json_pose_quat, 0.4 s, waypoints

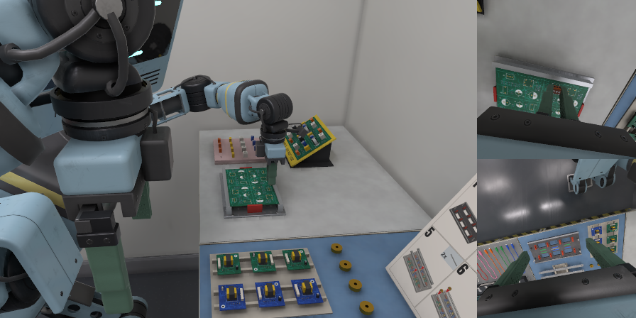R 317 -385 347, 0 0 -100, 0 100 0, 110. L 568 189 64, 1 0 -100, 0 -100 0, 14. Base. Camera 392 -643 570, 9 88 -47, 100 -10 1
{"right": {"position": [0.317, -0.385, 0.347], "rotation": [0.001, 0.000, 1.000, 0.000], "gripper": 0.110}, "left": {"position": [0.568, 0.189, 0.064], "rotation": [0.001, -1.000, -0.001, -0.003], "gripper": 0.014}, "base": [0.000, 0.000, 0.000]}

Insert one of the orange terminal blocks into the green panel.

{"left": {"position": [0.563, 0.191, 0.062], "rotation": [0.000, -1.000, -0.001, -0.004], "gripper": 0.008}}
